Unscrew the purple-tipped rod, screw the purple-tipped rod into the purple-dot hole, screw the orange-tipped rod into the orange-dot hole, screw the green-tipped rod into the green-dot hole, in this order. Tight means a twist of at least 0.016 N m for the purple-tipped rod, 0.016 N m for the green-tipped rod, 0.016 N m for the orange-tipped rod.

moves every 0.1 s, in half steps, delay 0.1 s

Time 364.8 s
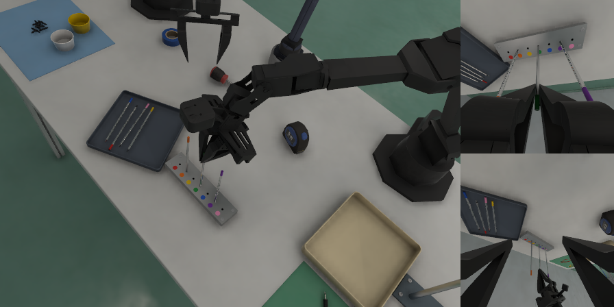C557 R500640396503586450600499503066 L504645333455588484534500406004

L492464501500616513500
L493464500500616513500
L494464501502620511500
L496464502503622510500
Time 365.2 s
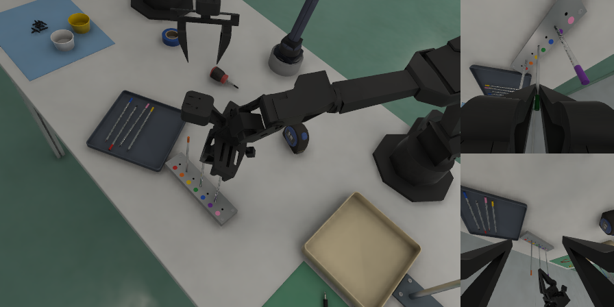C557 R500640396503586450600499503066 L504645335454587516468500405003

L498464503503622510500
L499462502503618510500
L500464500503598510500
L501464498503574510500
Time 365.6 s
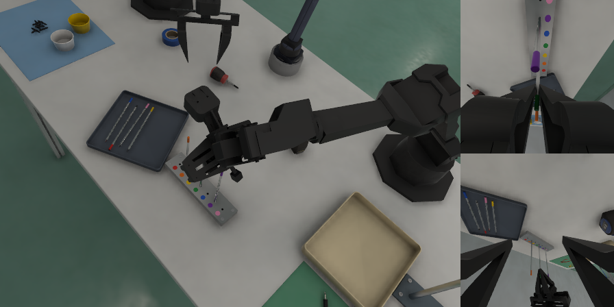C557 R500640396503586450600499503066 L505645336474587542417502445004

L500464497503544510500
L501464496501522508500
hold
hold
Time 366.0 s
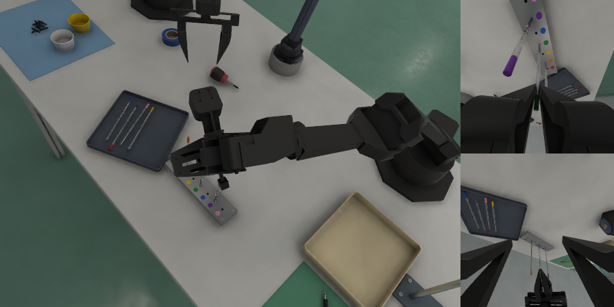C557 R500640396503586450600499503066 L505645336482586547408502462004

L500428497496488515510
L500398497496472519509
L499388494494440521500
L499392494494412521500
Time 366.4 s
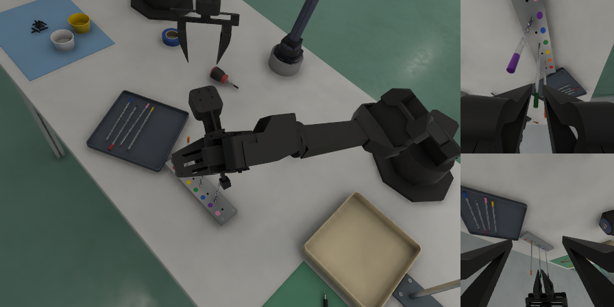C557 R500640396503586450600499503066 L505641335475586544413500451013

L498424496498386516500
L500452497502372511500
L500470497503368510500
L501476496503372510500
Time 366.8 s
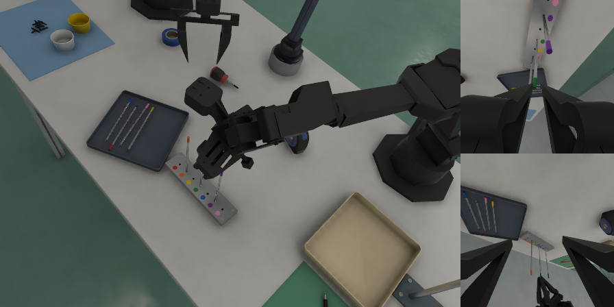C557 R500640396503586450600499503066 L504639334455586524454500411013

L500474500503380510500
L499476502501386508500
L494488501499388504500
L492500497497386500500
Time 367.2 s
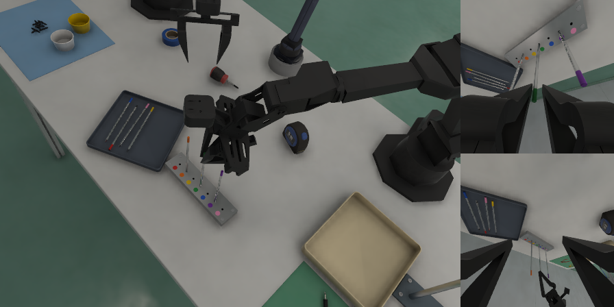C557 R500640396503586450600499503066 L505643333452587488530504405013

L493510492494378498500
L496520489494372495500
L502508491492370497500
L505490494493376500500
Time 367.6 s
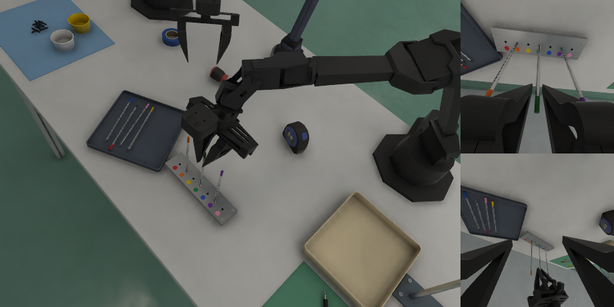C557 R500640396503586450600499503066 L504647332470588464579502439013

L510468497494398505500
L510454500495424506500
L507454500497454508500
hold
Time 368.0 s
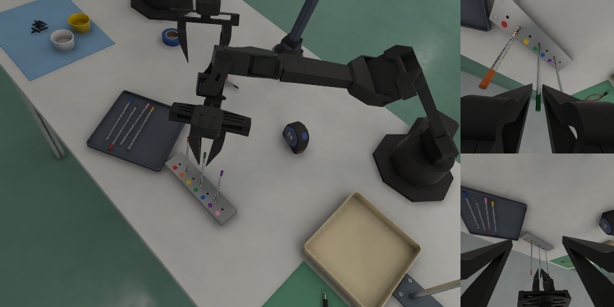C557 R500640396503586450600499503066 L506645332493587451599501489013

hold
hold
L498464499498516509487
L498448499499536512500
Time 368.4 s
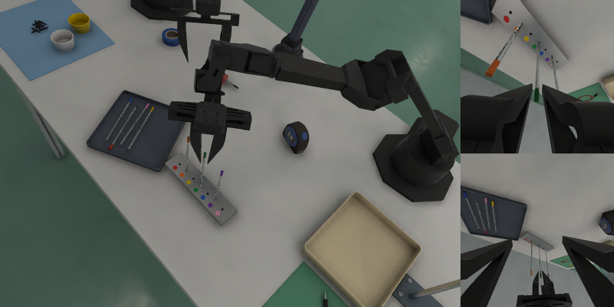C557 R500640396503586450600499503066 L506644331496587450600501494013

L496438499498568513500
L494422501498596516500
L493430502496614515500
L495440504496622515500
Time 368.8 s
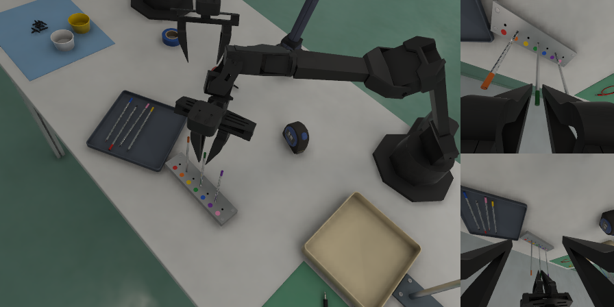C557 R500640396503586450600499503066 L505643332475587457587501450005

L495444504496624515500
L498446503496622515500
L496460505497620510500
L496472505498616509500
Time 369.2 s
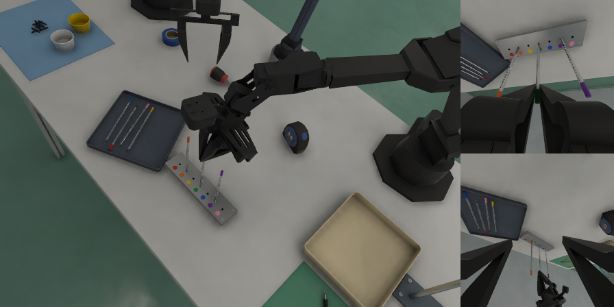C557 R500640396503586450600499503066 L504643333455587480542501409003

L498476503500616507500
L498476503500618507500
L498476503501620506500
L500476503501624506500
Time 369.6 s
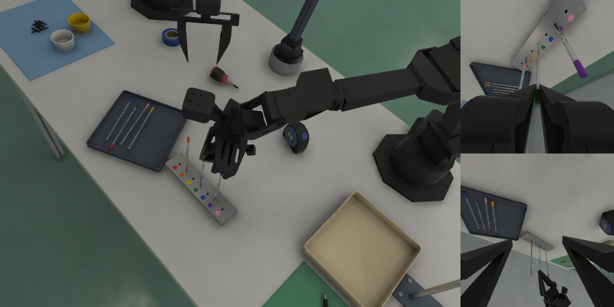C557 R500640396503586450600499503066 L504644335453587515469500405003

L503476502502624507500
L504474501502620507500
L506476499502600507500
L507476498501576506500
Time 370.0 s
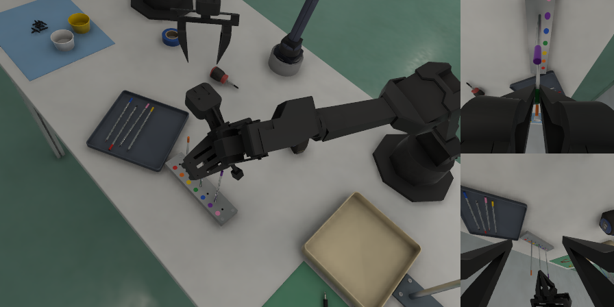C557 R500640396503586450600499503066 L505644336472586542417500444003

L506476495501546506500
hold
hold
L502442497497490510510
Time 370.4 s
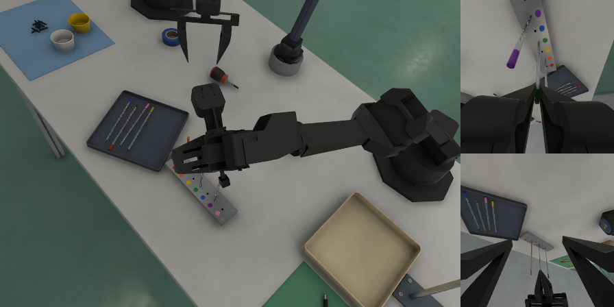C557 R500640396503586450600499503066 L505644336480586547407500462003

L502412501495472516500
L498402499495440516500
L496398499496410519500
L496424499499386514500
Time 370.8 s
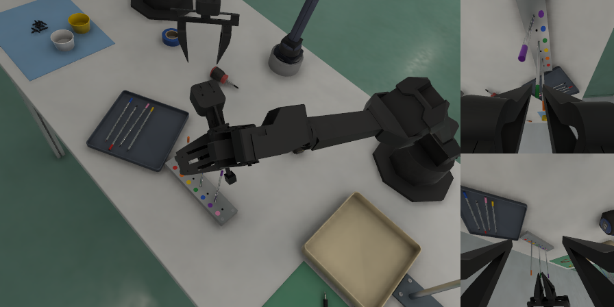C557 R500640396503586450600499503066 L505639335468586540420499440013

L498452496502372511500
L499468494503370510500
L501474496503372510500
L501472496502380511500
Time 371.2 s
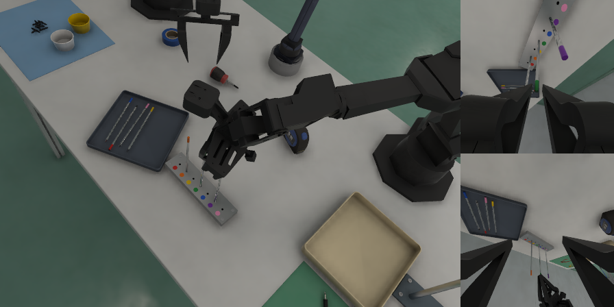C557 R500640396503586450600499503066 L504640334452586515472501404013

L500474497500386510500
L497486498498388506500
L494500498497386500500
L495510496495378496500
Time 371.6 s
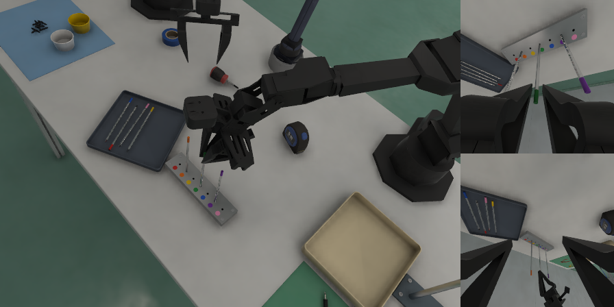C557 R500640396503586450600499503066 L505643333454587481545504411013

L496518492495372494500
L500508493492370497500
L505490494492376501500
L505468496494398505500
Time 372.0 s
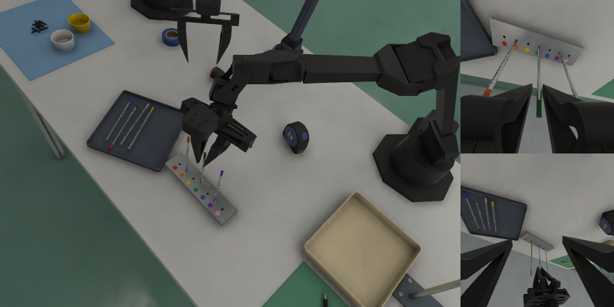C557 R500640396503586450600499503066 L505647332481588456592500462013

L507454498496424509500
L504454498497456508500
L503464500498478506500
hold
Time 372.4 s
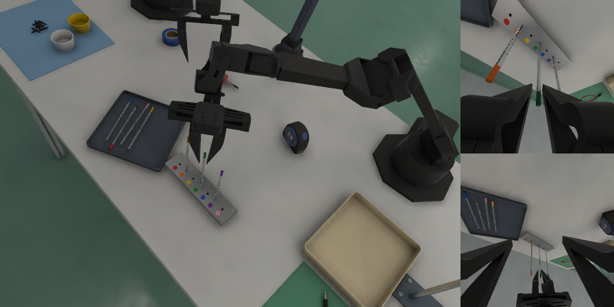C557 R500640396503586450600499503066 L506643332495587450600502493013

hold
L498462499498516509487
L498448499499536512500
L496438499499570514500
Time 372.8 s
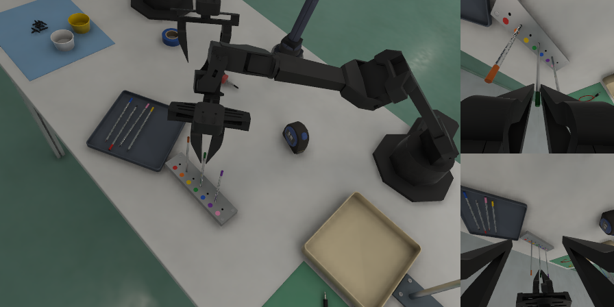C557 R500640396503586450600499503066 L506645332495587450600500491005

L494430501499598514500
L494432501498616516500
L494432501495624516500
L496432502497624518500
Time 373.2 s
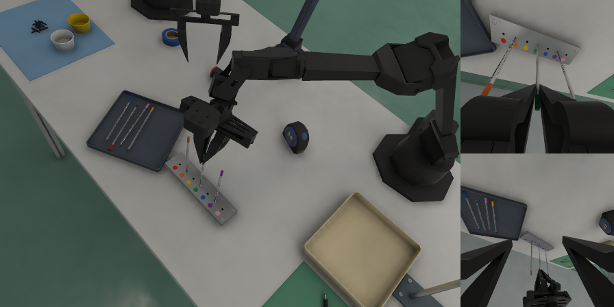C557 R500640396503586450600499503066 L505645332469588463576500435003

L496434502495622516500
L494448501498618513500
L493462500499614512500
L494464501500614510500
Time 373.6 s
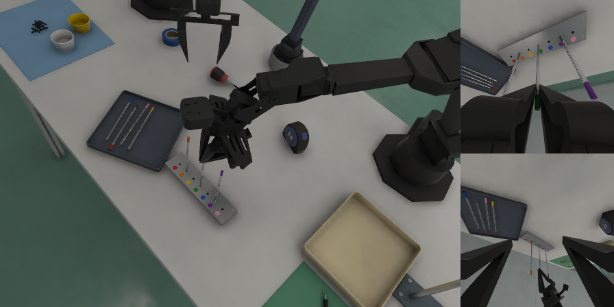C557 R500640396503586450600499503066 L504645334453588488525500403003

L494464501500616510500
L496464502500620510500
L496464502503622510500
L499464502503624510500
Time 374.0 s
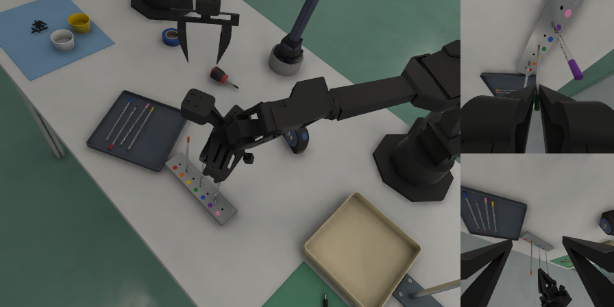C557 R500640396503586450600499503066 L504645335455587519460500408003

L499462502503618510500
L501464498503598510500
L502464497503574510500
L501464496501544508500
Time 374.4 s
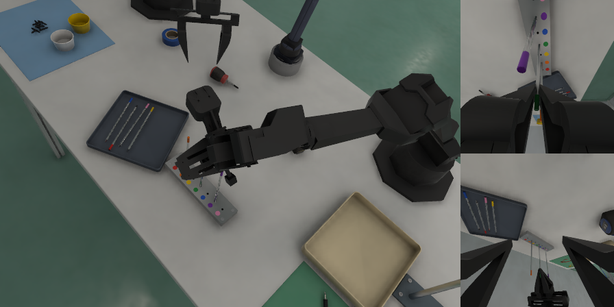C557 R500640396503586450600499503066 L505645336478587545411501454003

hold
hold
hold
L500430497496488515510
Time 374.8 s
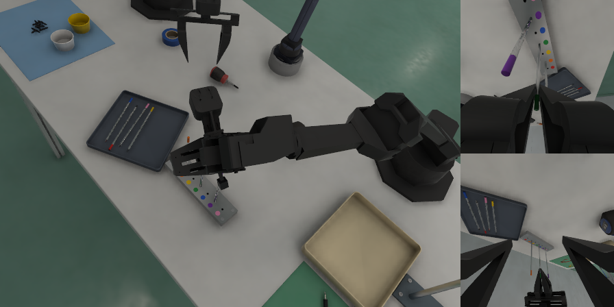C557 R500640396503586450600499503066 L505645336482586547407501462003

L498400499496470519500
L497390498494440521500
L497394500494412521500
L498424499498386516500
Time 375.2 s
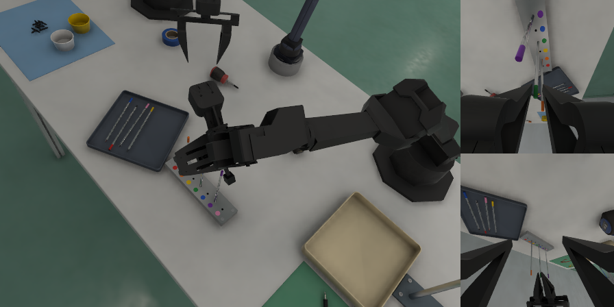C557 R500640396503586450600499503066 L504640335468586540420499440013

L498452499503372512500
L501466496504368511500
L499472494503372510500
L500472497503380510500
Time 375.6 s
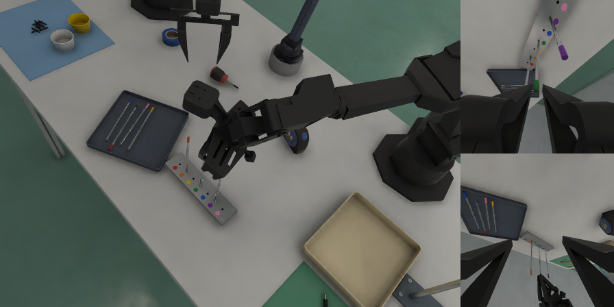C557 R500640396503586450600499503066 L504640334451586515472501404013

L498476499501386508500
L495490496498388506500
L493504492497386500500
L494514491495380496500
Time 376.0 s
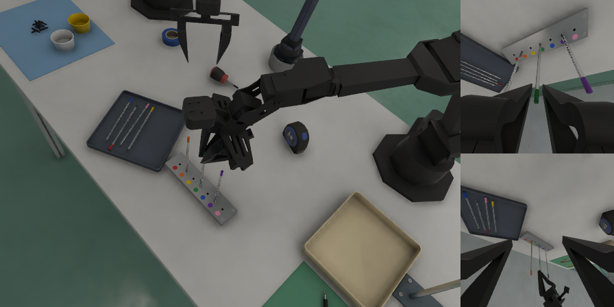C557 R500640396503586450600499503066 L504643333454587481545504411013

L497522490495372494500
L502508491492370497500
L506488495492376501500
L508466499494398505500
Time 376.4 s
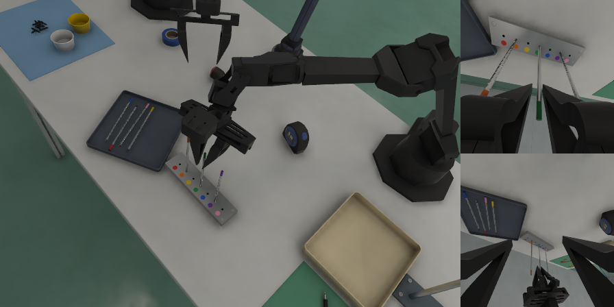C557 R500640396503586450600499503066 L504648332481588456592501462013

L509452502494424508500
L506454502497454508500
hold
L500474500
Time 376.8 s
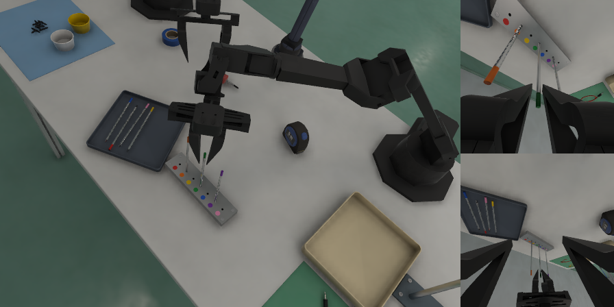C557 R500640396503586450600499503066 L506644332495587450600502493013

hold
L498478499499502504487
L501464498500516507500
L501448498499536512500
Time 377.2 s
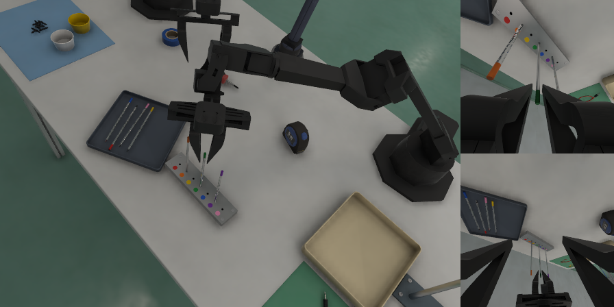C557 R500640396503586450600499503066 L506644332496587450600502494008

L498434499499566514500
L497434500499594514500
L494434501498614513500
L495434504496624515500
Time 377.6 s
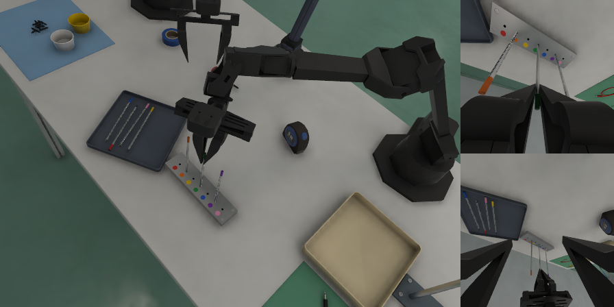C557 R500640396503586450600499503066 L505645332476587458587500451004

L496434502495624516500
L496436502495622516500
L496450502498618513500
L493462502499616512500
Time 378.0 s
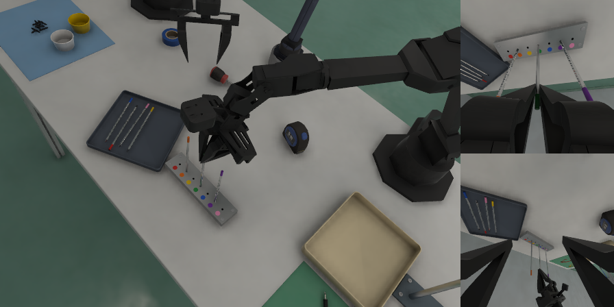C557 R500640396503586450600499503066 L504645333454587483534500406004

L493466502500616510500
L496466502500618510500
L496466502501620508500
L498464503501622508500
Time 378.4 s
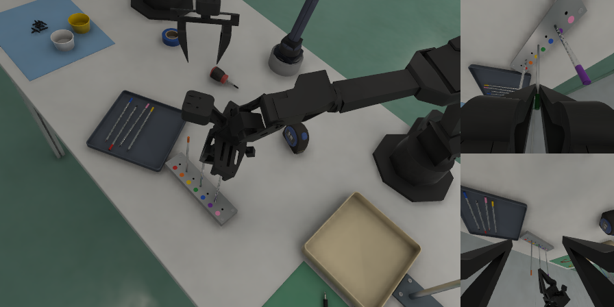C557 R500640396503586450600499503066 L504645334452587511476499403004

L499464504504622508500
L500464503504620508500
L502464501504600508500
L503464500501576508500
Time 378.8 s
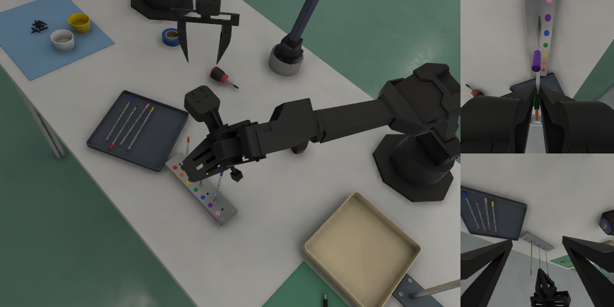C557 R500640396503586450600499503066 L505645336471587540421501439004

L502464497500544510500
L502464497501522508500
hold
hold
